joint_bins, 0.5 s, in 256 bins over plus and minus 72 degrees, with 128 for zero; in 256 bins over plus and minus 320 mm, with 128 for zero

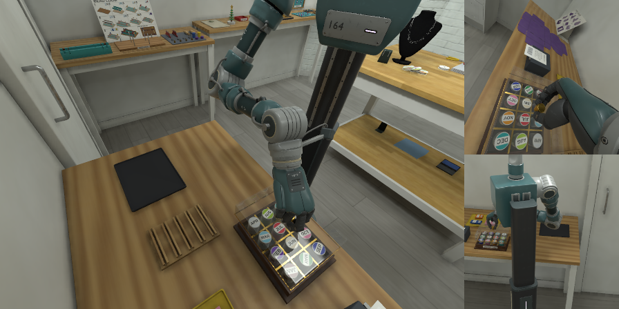R joints 23 22 -54 109 25 -68 12, 428 76 134, -1 0 -100, 67 74 -1, 13, tips 15 30 124, 24 58 126, 6 60 125, -10 40 59, -20 38 54. Torso joints 901. Base. Camera 735 96 586, -61 -38 -69, -56 83 4

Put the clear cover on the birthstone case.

129 126 128 126 128 127 128 0 128 128 128 128 128 128 128 128 128 128 128 128 128 128 128 128 128 128 128
